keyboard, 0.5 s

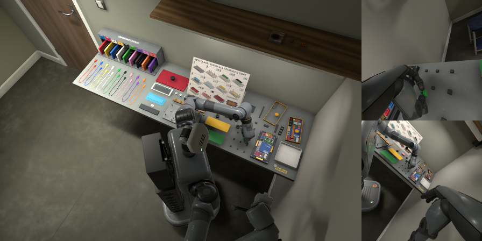R 235 1124 159, 1 97 -24, 50 21 84, 96, tips 17 -13 122, 29 106 123, 6 107 125, -18 107 121. L 296 1480 647, 0 100 0, -32 0 95, 3, tips 17 -31 108, 25 -57 110, 6 -44 66, -13 -41 59. Base. Camera 2304, -7 88 47, 100 8 0

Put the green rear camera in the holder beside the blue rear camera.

L> d56 r21 s5 q27 x3 middle 0 0 -1
